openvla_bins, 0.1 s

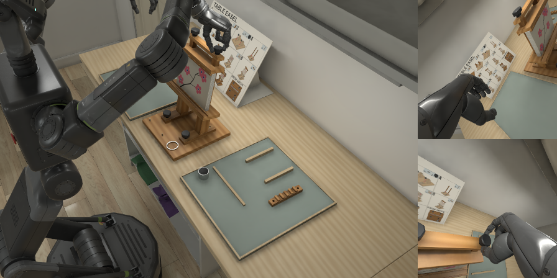R 30 -293 1233, 2 78 63, 99 -11 10, 14, tips 11 27 124, 18 66 125, 7 45 63, -11 43 56, -22 42 51. L -256 -508 1511, 0 71 70, -100 2 -2, 37, tips 15 -21 124, 21 -73 125, 4 -73 125, -12 -73 122, -27 -75 109. Base. Camera 1887, 0 -71 -70

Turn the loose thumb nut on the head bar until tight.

128 128 128 128 128 128 0 121 112 134 126 142 134 128 128 128 128 128 128 128 128 128 128 128 128 128 128 128 98 128 128 128 128 128 128 128 128 128 128 128 128 128 128 128 128 128 128
